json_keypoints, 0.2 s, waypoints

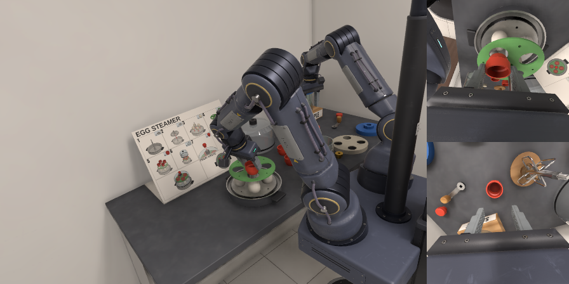R 522 -400 142, 1 0 -100, 34 94 0, 54. L 365 166 153, 9 -46 -88, 98 18 0, 48. Camera -281 753 688, 74 -51 -44, -62 -77 -15
{"right": {"points": [521.1, -399.6, 261.9, 509.3, -434.2, 141.8, 534.4, -365.0, 142.0]}, "left": {"points": [354.1, 221.3, 258.7, 398.2, 171.9, 152.9, 331.0, 159.8, 152.7]}}

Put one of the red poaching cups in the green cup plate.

{"left": {"points": [354.7, 221.2, 256.0, 396.5, 171.5, 150.1, 333.7, 160.1, 149.9]}}
